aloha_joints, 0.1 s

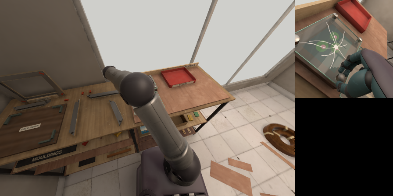R joints -47 41 -14 72 -27 78 112, 552 241 67, 1 0 -100, 36 -93 0, 18, tips 15 31 124, 23 64 125, 6 63 125, -10 40 65, -21 39 59. Torso joints 592. Base. Camera 19 152 613, 64 -3 -77, -5 -100 0
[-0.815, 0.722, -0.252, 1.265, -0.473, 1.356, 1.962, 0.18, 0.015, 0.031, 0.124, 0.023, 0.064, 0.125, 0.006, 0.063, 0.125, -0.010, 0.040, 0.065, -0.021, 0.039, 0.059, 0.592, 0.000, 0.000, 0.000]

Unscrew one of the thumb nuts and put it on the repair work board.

[-0.811, 0.735, -0.253, 1.244, -0.457, 1.382, 1.969, 0.00, 0.018, 0.058, 0.113, 0.021, 0.050, 0.120, 0.005, 0.049, 0.119, -0.010, 0.040, 0.063, -0.021, 0.039, 0.056, 0.592, 0.000, 0.000, 0.000]
